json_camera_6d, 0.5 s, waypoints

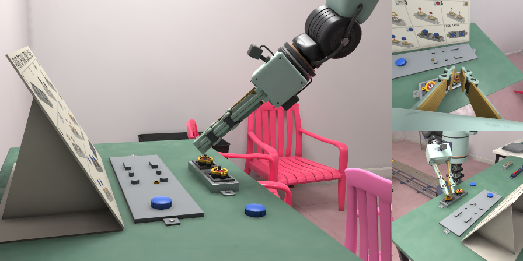R 22 21 968, -72 64 26, 16 -21 96, 18. Camera 293, 2 -98 -21
{"arm": {"position": [0.022, 0.021, 0.968], "rotation": [-0.672, -0.739, -0.050, 0.161, -0.211, 0.964], "gripper": 0.018}}

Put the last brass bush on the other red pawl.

{"arm": {"position": [-0.014, 0.008, 0.929], "rotation": [-0.649, -0.726, -0.225, -0.106, -0.207, 0.973], "gripper": 0.024}}
